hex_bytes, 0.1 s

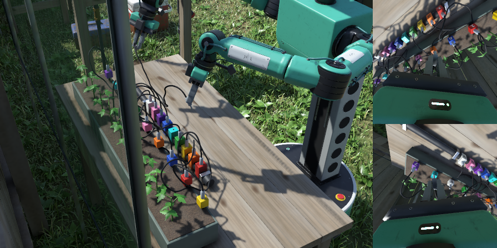R -212 849 1622, -35 92 -16, 86 25 -45, 11. L 3 834 1207, -34 93 -16, -19 -23 -95, 11. Base. Camera 1123, -1 61 79, 100 1 0

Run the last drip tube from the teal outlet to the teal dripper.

77175A82B7FD782892FFF73A72784980978376EFFF800800800
